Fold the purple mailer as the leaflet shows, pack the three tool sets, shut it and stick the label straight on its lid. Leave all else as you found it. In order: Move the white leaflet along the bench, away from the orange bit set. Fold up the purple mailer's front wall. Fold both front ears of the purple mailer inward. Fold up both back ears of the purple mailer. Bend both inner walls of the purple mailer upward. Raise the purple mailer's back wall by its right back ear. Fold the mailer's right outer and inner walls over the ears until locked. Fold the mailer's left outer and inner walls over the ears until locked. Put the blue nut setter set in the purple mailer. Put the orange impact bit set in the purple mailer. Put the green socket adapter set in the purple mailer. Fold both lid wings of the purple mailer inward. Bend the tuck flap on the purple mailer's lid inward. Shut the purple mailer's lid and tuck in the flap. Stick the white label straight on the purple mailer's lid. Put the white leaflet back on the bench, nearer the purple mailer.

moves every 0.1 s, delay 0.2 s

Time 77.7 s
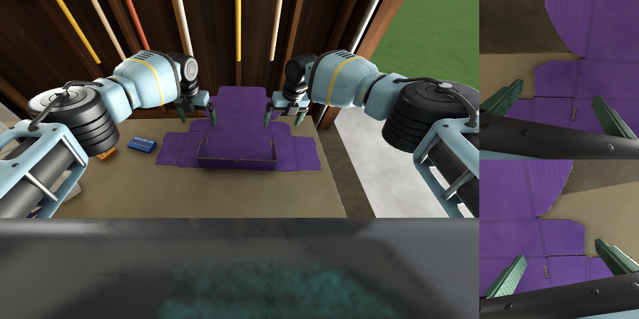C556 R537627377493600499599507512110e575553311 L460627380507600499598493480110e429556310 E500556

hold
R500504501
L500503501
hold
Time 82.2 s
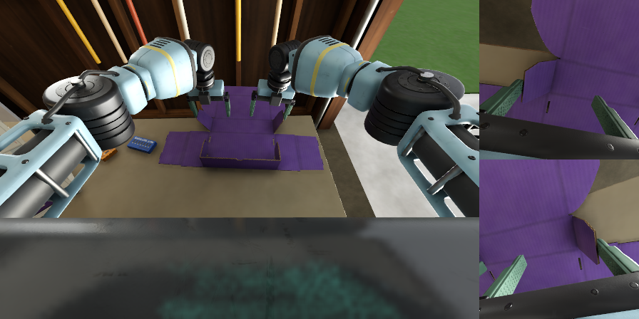C556 R524619380493600502600507496110e566550312 L474619382507600501600493496110e438552311 E500556

hold
hold
R498495502500500510460 L506496502499501490460
R495490504499500520460 L512492503497501481460
R494494503500500524460 L513496501497500476460
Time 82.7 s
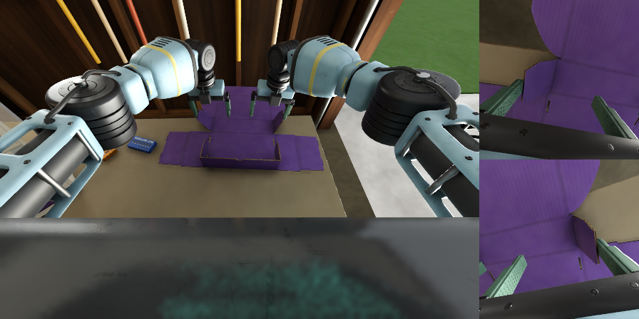C556 R524619380493600502600507496110e565550313 L474619382507600501600493496110e439552311 E500556

R490501502501500524460 L514504499498500476460
R482511502501500515464 L517512499499500485463
R474517502 L525517500
R475522501 L525521499
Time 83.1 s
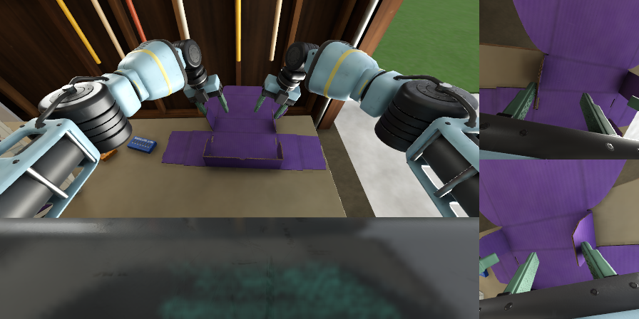C556 R522617381467594501594533496069e574555311 L478616383533594499594467496070e434556311 E500556

R484525501 L514518498
R489524500 L505510498500500500500
R494513500
R497503500
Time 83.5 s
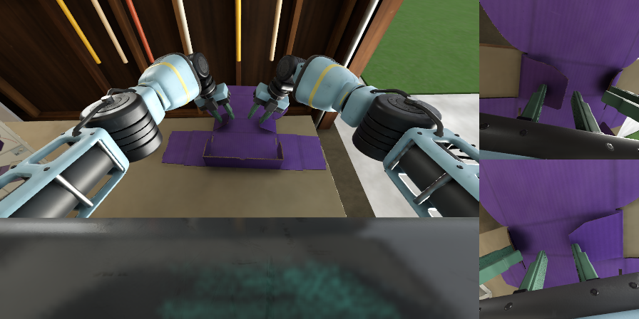C556 R512626381458591502591542496040e564561311 L488625382542591498591458496041e449559309 E500556

hold
hold
hold
hold
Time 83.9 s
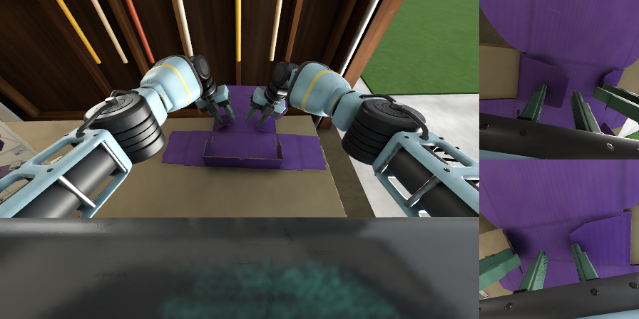C556 R511629382459591502591542496040e561562311 L488625382542591498591458496041e450559309 E500556

R501501500502501501500e512498501 L503502503502499500500e481503502
R503501500504502501500 L506504502505498500500e462507503
R505501500505503500500 L506505500505498500500e464507501
R506501501506503500500 L507503500506497499500e473505500
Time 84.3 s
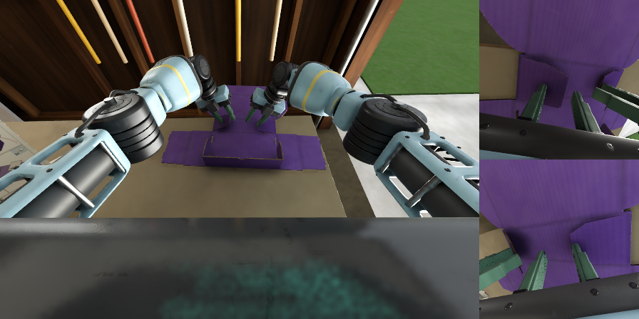C556 R511629381458591503591542496040e563561311 L488625382542591500591458496041e447559309 E500556

R508500500508504500500 L510506500508496499500e476505499
R509501500508505500500 L511507500509497499500e480504498
R505507500505503500500 L508511499505498499500
R500512497 L503512498
